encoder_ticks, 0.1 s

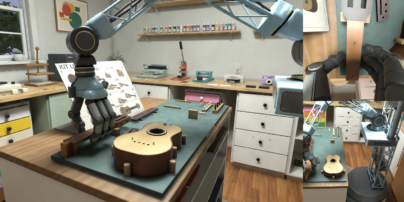R joints -11 56 38 84 -36 55 -122, 673 428 61, -4 -1 -100, -100 0 4, 54, tips 0 -40 176, 30 38 178, 0 37 178, -30 38 178. Torso joints 542. Base. Camera 197 908 307, 46 -86 -22, -88 -47 1
1928,2683,2480,3008,1637,2679,663,54,0,-40,176,30,38,178,0,37,178,-30,38,178,542,0,0,2048

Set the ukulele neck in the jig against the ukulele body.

1929,2682,2480,3009,1637,2679,663,52,0,-38,176,30,36,178,0,35,178,-30,36,178,542,0,0,2048
